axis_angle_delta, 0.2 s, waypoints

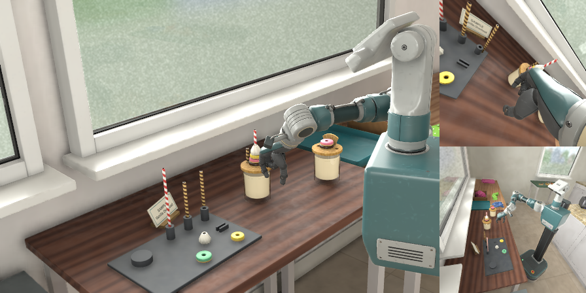R 438 -336 145, -4 -8 -100, 90 -44 0, 31, tips 15 15 124, 15 79 125, 6 44 74, -9 41 66, -21 39 59. Base. Camera -36 1010 816, 40 -84 -37, -91 -41 -6

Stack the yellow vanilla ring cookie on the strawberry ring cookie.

position: 2.5 5.5 -3.5; rotation: 0.23 -0.11 -0.97 0.4; gripper: 3.1; thumb: 0.0 -0.1 0.0; index: 0.0 0.0 0.0; middle: 0.0 0.0 0.0; ring: 0.0 0.0 0.0; little: 0.0 0.0 0.0
base: 0.0 0.0 0.0
